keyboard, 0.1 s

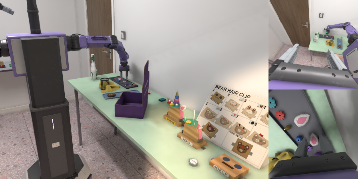R -94 606 2000, -1 100 -1, 98 1 22, 40. L -912 10 1715, 67 47 58, 59 15 -80, 94. Base. Camera 647, 0 34 94, 100 0 0

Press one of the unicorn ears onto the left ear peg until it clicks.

R> a1 f5
